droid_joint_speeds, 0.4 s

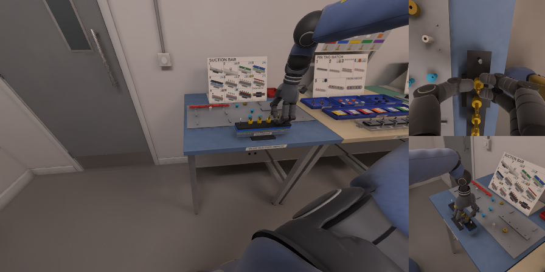R joints 10 128 -13 124 -67 30 -36, 466 -622 69, -1 -1 -100, -92 38 0, 8, tips 0 -17 159, 15 14 160, -15 13 160. Torso joints 458. Base. Camera 128 -47 428, 69 -36 -63, -47 -88 0

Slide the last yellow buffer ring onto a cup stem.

[0.00, 0.00, 0.00, 0.00, 0.00, 0.00, 0.00, 0.98, 0.000, 0.000, 0.000, 0.000, 0.000, 0.000, 0.000, 0.000, 0.000, 0.000, 0.000, 0.000, 0.000]
